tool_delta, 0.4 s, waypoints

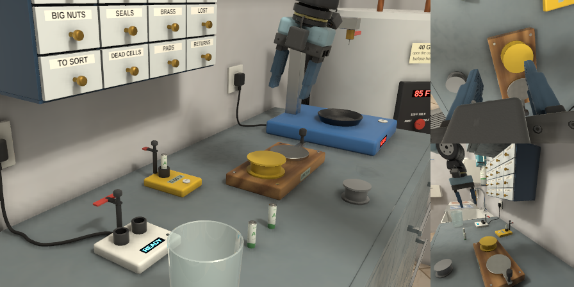R 149 169 820, -19 98 9, -82 -20 54, 55. Camera 422, 1 33 94, 100 -3 0

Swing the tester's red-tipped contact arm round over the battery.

R522589582469503500479
